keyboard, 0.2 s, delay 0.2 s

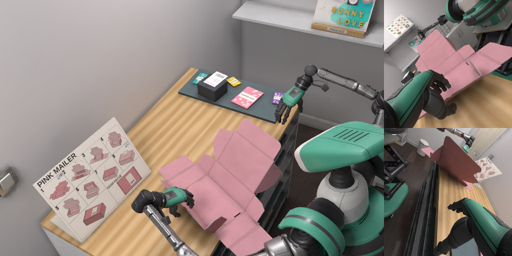R 347 1199 1303, -1 100 0, -82 0 -57, 96, tips 15 -12 123, 21 101 126, 4 106 125, -13 107 122, -27 102 103. L -133 1218 843, 16 98 13, -78 21 -59, 40, tips 15 -20 124, 21 -74 125, 4 -74 125, -12 -75 121, -28 -77 109. Base. Camera 2173, -6 69 72, 100 8 0

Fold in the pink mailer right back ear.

R> x1
